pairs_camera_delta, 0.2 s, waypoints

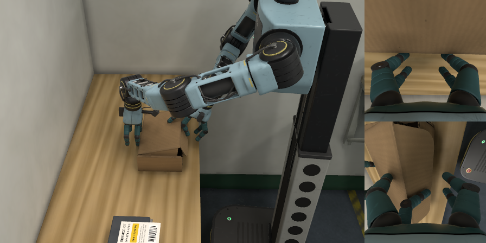R 17 32 1507, -44 69 57, 90 35 26, 93, tips 18 -69 128, 19 40 131, -19 47 132, -19 4 127. L -178 52 1502, -5 78 63, -2 63 -78, 59, tips 19 37 131, 19 -38 131, -19 -37 131, -19 38 131. Base. Camera 1045, 0 -78 -63

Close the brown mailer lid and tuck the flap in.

R: position x=+11 y=+14 z=+10 rotation rx=-0.4 ry=+2.1 rz=-3.4 grip=-16 thumb thumb_x=-1 thumb_y=+19 thumb_z=+6 index index_x=+0 index_y=+2 index_z=+0 middle middle_x=+0 middle_y=+0 middle_z=+0 ring ring_x=+0 ring_y=-2 ring_z=+1 | L: position x=+0 y=+0 z=+0 rotation rx=+0.0 ry=-0.1 rz=+0.0 grip=-1 thumb thumb_x=+0 thumb_y=+0 thumb_z=+0 index index_x=+0 index_y=+1 index_z=+0 middle middle_x=+0 middle_y=+0 middle_z=+0 ring ring_x=+0 ring_y=+0 ring_z=+0 | base forward=+0 left=+0 turn_left=+0.0
